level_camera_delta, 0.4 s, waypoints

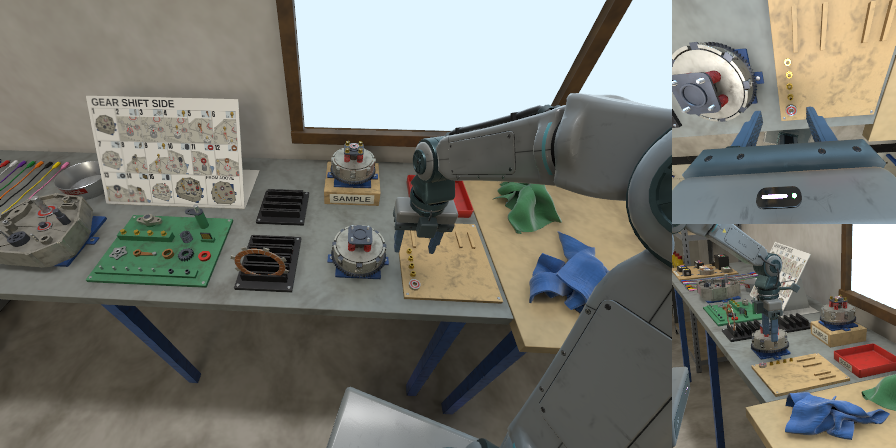R 171 506 416, 0 100 0, 100 0 -5, 63. Base. Head 21 46. Camera 617, 0 72 69, 100 0 0

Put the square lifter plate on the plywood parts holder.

R392480543501500500503 B500500500 E499500
